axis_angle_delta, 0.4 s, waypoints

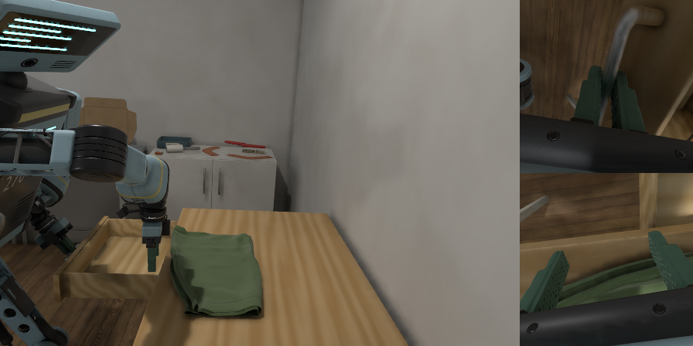R 433 -6 835, 0 0 -100, -10 100 0, 80. L 106 268 702, 63 0 -78, 78 0 63, 12. Base. Camera 631 -1014 1370, 8 96 -26, 100 -6 6

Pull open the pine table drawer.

right position: 0.0 0.0 0.0
left position: -1.4 0.2 -0.2; rotation: 0.37 0.67 -0.65 0.8; gripper: 0.0
base: 0.0 0.0 0.0
